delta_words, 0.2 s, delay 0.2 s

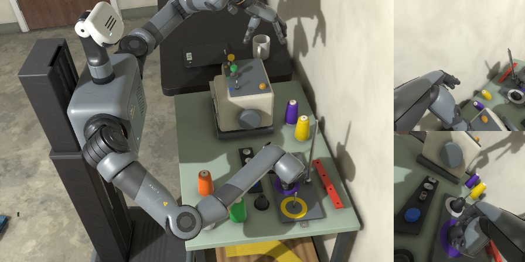R 210 1163 912, 2 100 1, 30 -1 95, 25, tips 15 26 122, 25 67 124, 6 70 125, -14 61 121. L 157 777 1199, 0 100 0, -100 0 4, 96, tips 17 13 122, 29 -106 123, 6 -107 125, -18 -107 121. Camera 1184, -6 70 71, 100 8 0

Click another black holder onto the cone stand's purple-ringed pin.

R left 1 down 8 near 2 tipnear 1 tipleft 1 close 15t507541481i498474490m500485495r500500500 L right 4 down 2 tipaway 0
